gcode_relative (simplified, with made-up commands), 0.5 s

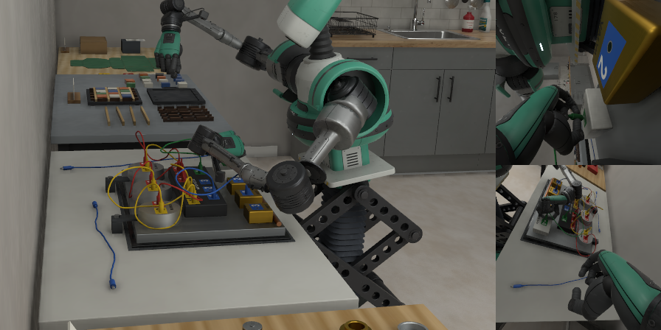R 403 -371 263, -14 -15 -98, 36 91 -19, 11, tips 17 28 106, 17 66 107, 6 44 74, -10 40 66, -21 39 60. L 301 -84 73, 0 -80 -60, 97 15 -21, 0, tips 14 -37 105, 18 -58 109, 7 -46 60, -10 -43 56, -22 -42 51. Base. Camera 763 1914 680, -24 -93 -29, -97 24 4

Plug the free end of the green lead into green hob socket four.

T1 G91 G1 X0.0 Y0.0 Z0.0 A0.0 B0.0 C0.0 S11.5
T2 G91 G1 X-0.3 Y-0.2 Z-4.6 A1.4 B3.0 C0.0 S0.0
T2 M100 (thumb) 0.2 -1.3 0.5
T2 M100 (index) 0.4 2.2 0.8
